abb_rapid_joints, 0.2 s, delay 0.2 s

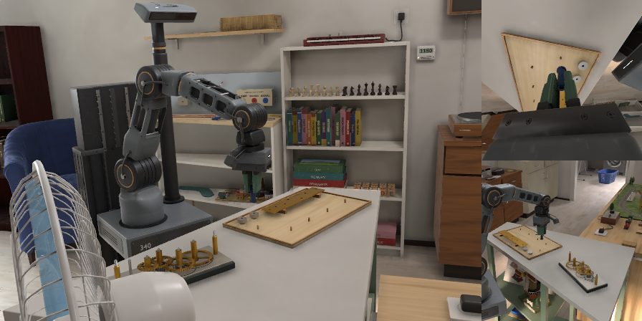R joints -20 17 95 0 69 -104, 481 155 135, -1 0 -100, -82 -57 1, 12. Torso joints 360. Base. Camera 1493 -548 512, -81 53 -24, 56 83 -5
MoveAbsJ [-20.1,16.6,95.0,0.2,68.9,-104.4], vmax, fine, tool0;
g_MoveTo 12.3;
Set_torso [359.8];
Set_base [0.0,0.0,0.0];

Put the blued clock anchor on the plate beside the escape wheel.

MoveAbsJ [-8.0,15.3,92.9,0.3,72.3,-111.4], vmax, fine, tool0;
g_MoveTo 0.0;
